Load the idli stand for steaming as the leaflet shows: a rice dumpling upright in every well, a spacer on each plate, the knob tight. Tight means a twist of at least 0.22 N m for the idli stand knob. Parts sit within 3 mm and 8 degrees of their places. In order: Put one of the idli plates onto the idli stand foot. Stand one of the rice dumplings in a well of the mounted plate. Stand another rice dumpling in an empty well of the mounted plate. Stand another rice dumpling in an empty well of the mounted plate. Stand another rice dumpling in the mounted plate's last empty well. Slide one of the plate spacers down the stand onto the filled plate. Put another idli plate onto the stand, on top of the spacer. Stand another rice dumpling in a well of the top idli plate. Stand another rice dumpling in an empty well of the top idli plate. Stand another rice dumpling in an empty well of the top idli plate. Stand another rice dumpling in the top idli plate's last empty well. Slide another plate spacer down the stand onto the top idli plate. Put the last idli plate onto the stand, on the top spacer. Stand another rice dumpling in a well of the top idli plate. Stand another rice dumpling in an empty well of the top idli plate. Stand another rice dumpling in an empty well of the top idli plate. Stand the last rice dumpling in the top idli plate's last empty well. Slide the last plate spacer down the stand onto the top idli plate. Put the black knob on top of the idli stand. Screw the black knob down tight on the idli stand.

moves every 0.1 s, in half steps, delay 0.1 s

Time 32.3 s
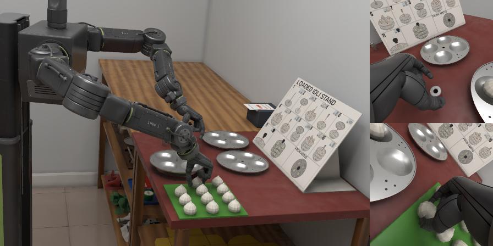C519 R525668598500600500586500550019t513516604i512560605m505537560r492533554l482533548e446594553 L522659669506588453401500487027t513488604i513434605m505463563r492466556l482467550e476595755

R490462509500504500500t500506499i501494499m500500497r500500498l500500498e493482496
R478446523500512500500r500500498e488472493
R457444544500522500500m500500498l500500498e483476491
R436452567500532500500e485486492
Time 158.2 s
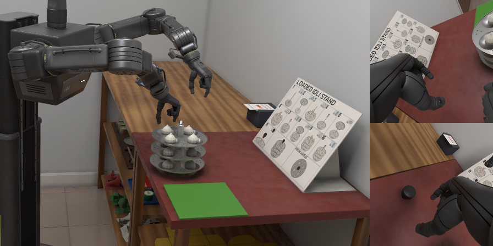C519 R499653686499600499579501561036t513506604i512572605m505537562r492534556l482533550e467582605 L525623685500600500413500550025t512487604i513435605m505463562r492466556l482467550e476576767

R514544563e512590549
hold
R504508507
R500502500
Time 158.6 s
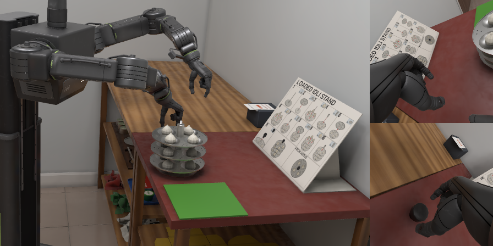C519 R502660696499600499579501561036t513506604i512572605m505537562r492534556l482533550e468593611 L525623685500600500413500550025t512487604i513435605m505463562r492466556l482467550e476576767

hold
hold
hold
hold
R499498496
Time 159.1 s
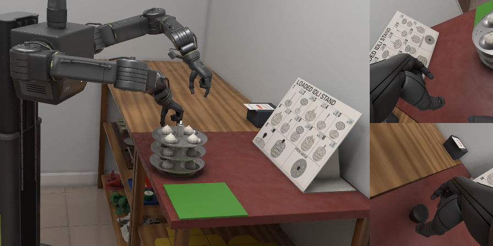C519 R502660696500600500579500561036t513506604i512572605m505537562r492534556l482533550e468593611 L525623685500600500413500550025t512487604i513435605m505463562r492466556l482467550e476576767

hold
R499498496
hold
hold
hold
